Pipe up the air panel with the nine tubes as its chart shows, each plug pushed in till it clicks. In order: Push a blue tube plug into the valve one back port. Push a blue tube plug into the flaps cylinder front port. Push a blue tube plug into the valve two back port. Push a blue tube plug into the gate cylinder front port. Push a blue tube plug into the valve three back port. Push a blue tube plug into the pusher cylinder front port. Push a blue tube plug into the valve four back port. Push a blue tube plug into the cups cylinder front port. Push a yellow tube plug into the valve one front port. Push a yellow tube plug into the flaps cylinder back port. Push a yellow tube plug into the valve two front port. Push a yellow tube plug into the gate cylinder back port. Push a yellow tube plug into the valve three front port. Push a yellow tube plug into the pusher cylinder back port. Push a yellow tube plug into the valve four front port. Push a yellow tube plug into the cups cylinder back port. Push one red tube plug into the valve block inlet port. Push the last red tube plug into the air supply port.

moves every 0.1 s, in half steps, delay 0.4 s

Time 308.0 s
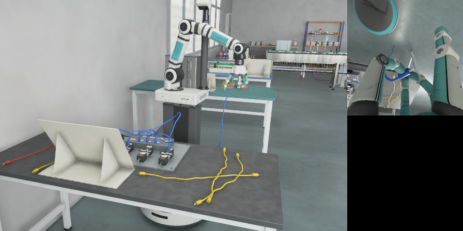C517 R604584715501600500555499416011t500486632i596469642m508510632r492511632l411471645e520496771

R432394462477468491500
R427400458475464495500
R427406455474464497500
R426412457474466497500
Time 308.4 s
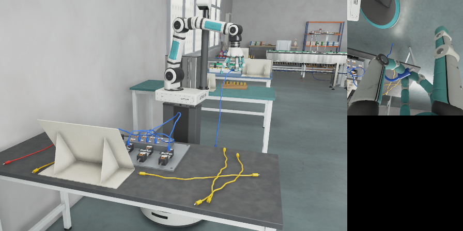C517 R594558709507600492564490424011t500486632i596469642m508510632r492511632l411471645e508493778

R440428465478472499500
R457448475483480502500
R479472488492490502500
R492490498
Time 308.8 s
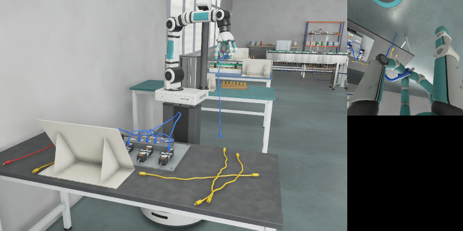C517 R579536699516596477581474447011t500486632i596469642m508510632r492511632l411471645e498493787

hold
hold
hold
hold
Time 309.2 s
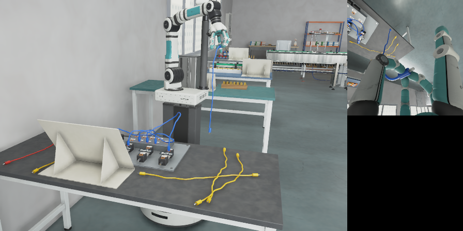C517 R571527694519594470587470461011t500486632i596469642m508510632r492511632l411471645e497493789

hold
R496500502
hold
hold
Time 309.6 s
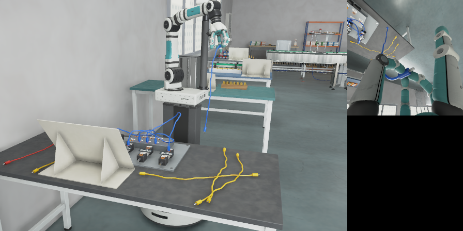C517 R571527694519594470587470461011t500486632i596469642m508510632r492511632l411471645e497493789

hold
R497498501
B501501500
B506508500
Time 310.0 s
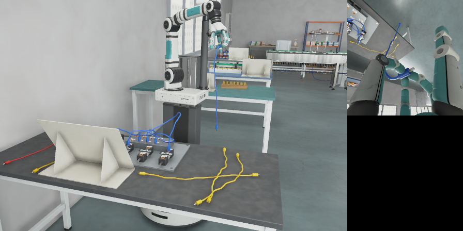C517 R571527694519594470587470461011t500486632i596469642m508510632r492511632l411471645e497493790

B514519500
B523531501
B529539501
Rt499515487m506489495r498485490 B534545501
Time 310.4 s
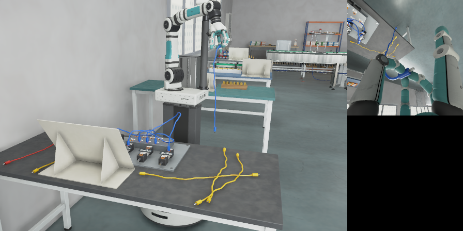C517 R571527694519594470587470461011t500486632i596469642m508510632r492511632l411471645e497493789

B535547501
B534545501
B531541500
B525534500
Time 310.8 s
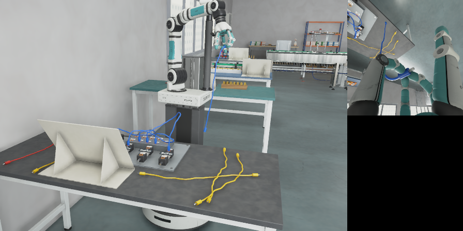C517 R580527678519594470587470461011t500486632i596469642m508510632r492511632l411471645e507493770

B518524500
B509512500
R495496509
hold
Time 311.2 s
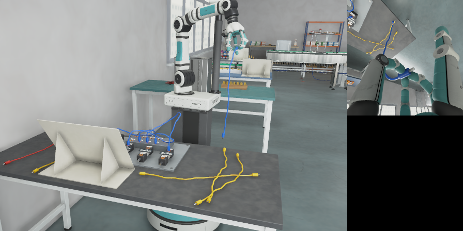C517 R591527656519594471587470461011t500486632i596469642m508510631r492510631l411471645e518493751

hold
hold
hold
hold
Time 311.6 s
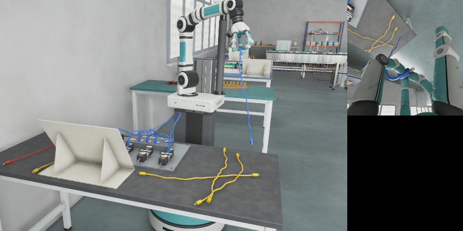C517 R593527652519594470587470461011t500486632i596469642m508510631r492510631l411471645e519494748

hold
hold
hold
hold
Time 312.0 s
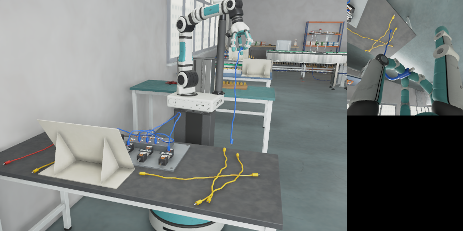C517 R594527652519594470587470461011t500486632i596469642m508510631r492510631l411471645e519493747

hold
hold
hold
hold
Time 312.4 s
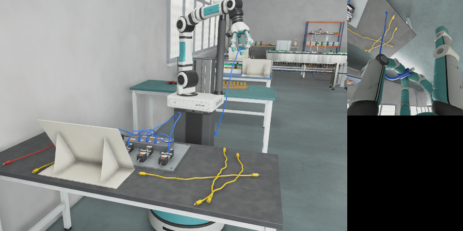C517 R594527652519594470587470461011t500486632i596469642m508510631r492510631l411471645e519493747

hold
hold
hold
hold
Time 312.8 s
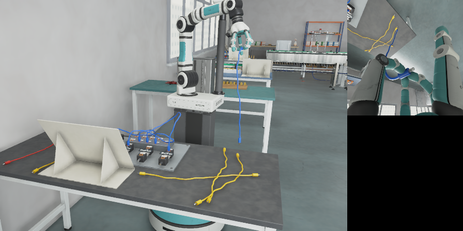C517 R594527652519594470587470461011t500486632i596469642m508510631r492510631l411471645e519493747

hold
hold
hold
hold
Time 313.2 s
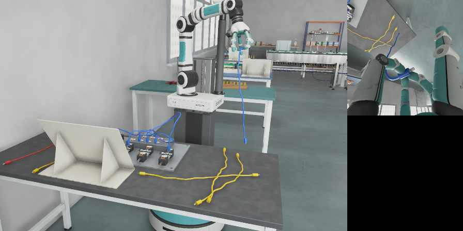C517 R594527652519594470587470461011t500486632i596469642m508510631r492510631l411471645e519493747

hold
hold
hold
hold
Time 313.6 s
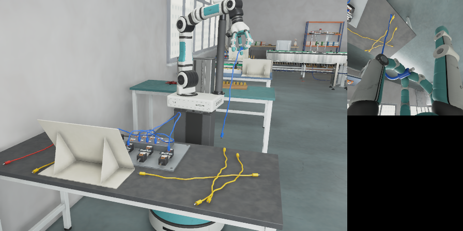C517 R594527652519594470587470461011t500486632i596469642m508510631r492510631l411471645e519493747

hold
hold
hold
Rt499516486m507489497
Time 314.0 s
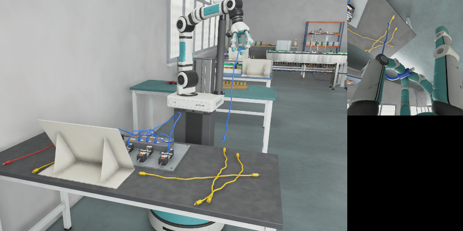C517 R594527652519594470587470461011t500486632i596469642m508510631r492510631l411471645e519493747

hold
hold
hold
hold
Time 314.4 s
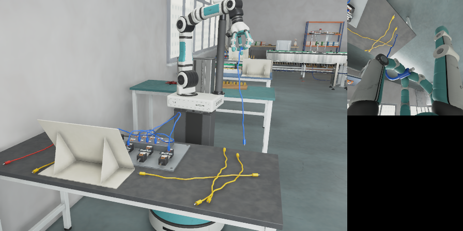C517 R594527652519594470587470461011t500486632i596469642m508510631r492510631l411471645e519493747

hold
hold
hold
hold
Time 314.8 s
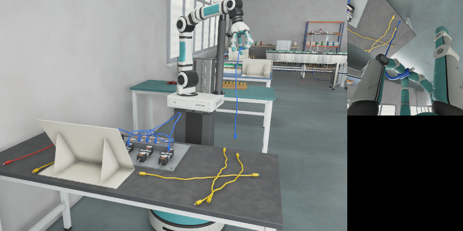C517 R594527652519594470587470461011t500486632i596469642m508510632r492510631l411471645e519493747

hold
hold
hold
hold
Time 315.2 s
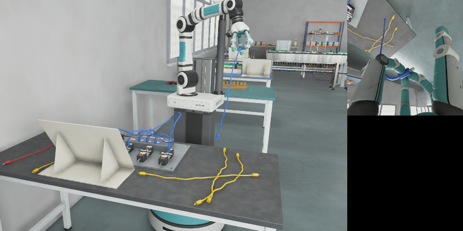C517 R594527652519594470587470461011t500486632i596469642m508510632r492510631l411471645e519493747

hold
hold
hold
hold
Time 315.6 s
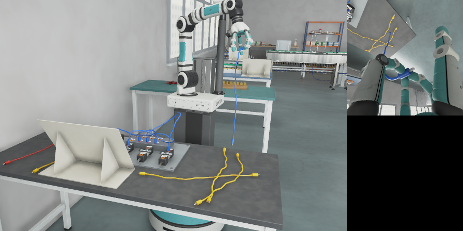C517 R594527652519594470587470461011t500486632i596469642m508510632r492510631l411471645e519493747

hold
hold
hold
hold
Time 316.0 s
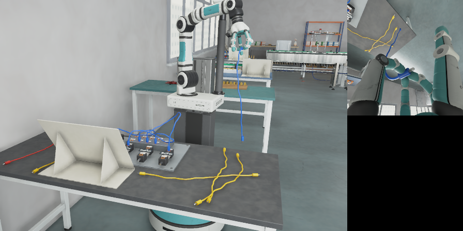C517 R594527652519594470587470461011t500486632i596469642m508510632r492510631l411471645e519493747

hold
hold
hold
hold
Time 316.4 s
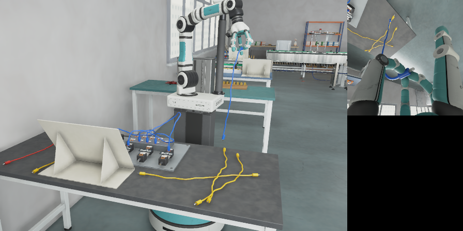C517 R594527652519594470587470461011t500486632i596469642m508510632r492510631l411471645e519493747

hold
hold
hold
hold
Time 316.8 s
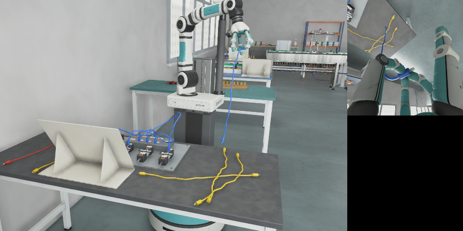C517 R594527652519594470587470461011t500486632i596469642m508510632r492510631l411471645e519493747

hold
hold
hold
hold
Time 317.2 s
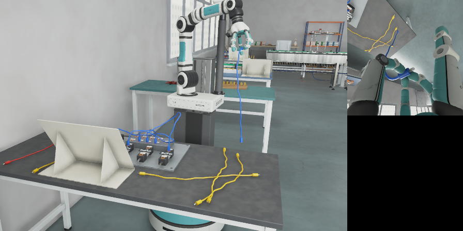C517 R594527652519594470587470461011t500486632i596469642m508510632r492510631l411471645e519493747

hold
hold
hold
Rt499516486r497486492
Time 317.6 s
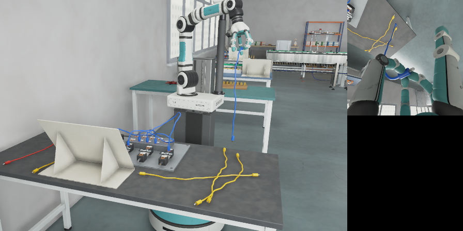C517 R594527652519594470587470461011t500486632i596469642m508510632r492510631l411471645e519493747

hold
hold
hold
hold
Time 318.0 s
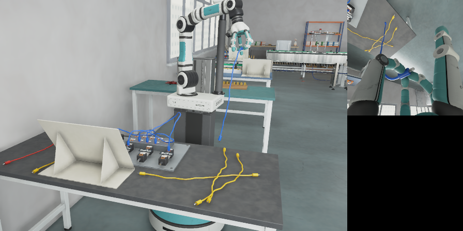C517 R594527652519594470587470461011t500486632i596469642m508510632r492510631l411471645e519493747

hold
hold
hold
hold
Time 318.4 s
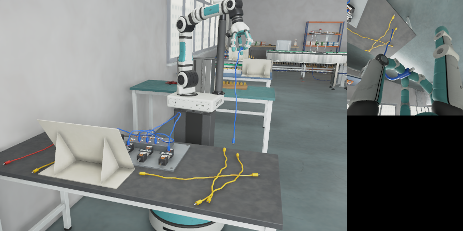C517 R594527652519594470587470461011t500486632i596469642m508510632r492510631l411471645e519493747

hold
hold
hold
hold
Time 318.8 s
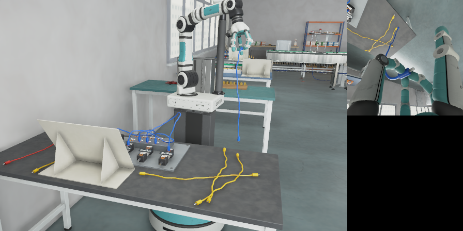C517 R594527652519594470587470461011t500486632i596469642m508510632r492510631l411471645e519493747

hold
hold
hold
hold
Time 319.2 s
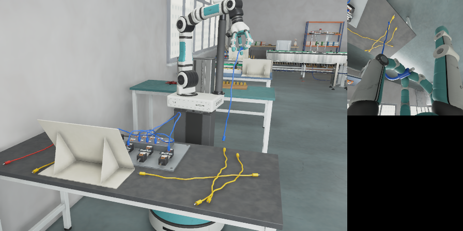C517 R594527652519594470587470461011t500486632i596469642m508510632r492510631l411471645e519493747

hold
hold
hold
hold
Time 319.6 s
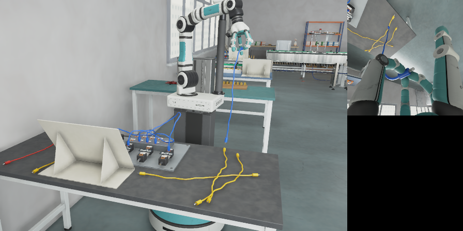C517 R594527652519594470587470461011t500486632i596469642m508510632r492510631l411471645e519493747

hold
hold
hold
R470498487496498502500
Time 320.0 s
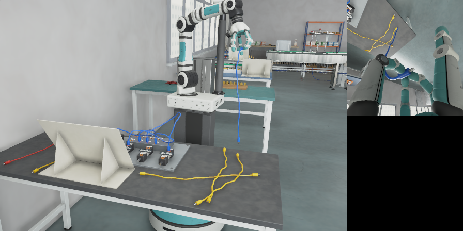C517 R594527652519594470587470461011t500486632i596469642m508510632r492510631l411471645e519493747

R439496469494498506500
R413492454490496508500
R401492444489496510500m502489494
R397494438487496511500
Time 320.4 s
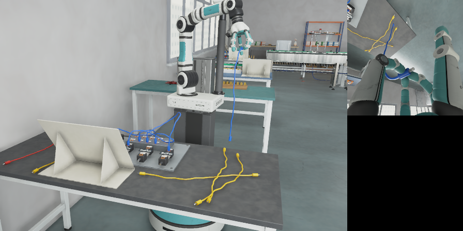C517 R593527652519594470587470461011t500486632i596469642m508510632r492510631l411471645e519494748

R400496433486496513500
R409496426487498511500m501489494r498486492
R416498418487500511500
R424502412485500510500
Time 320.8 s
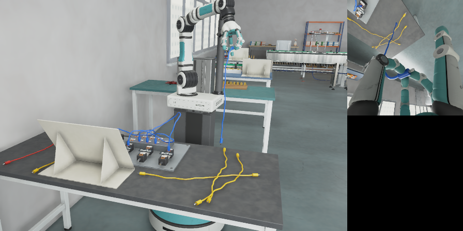C517 R574526641514592464590473466012t500486631i596469642m511510633r492510632l411471645e520494750

R433504408484500507500
R443504404484502507500m500489494
R449504401484502507500
R454506399485502505500t500515487m499489493
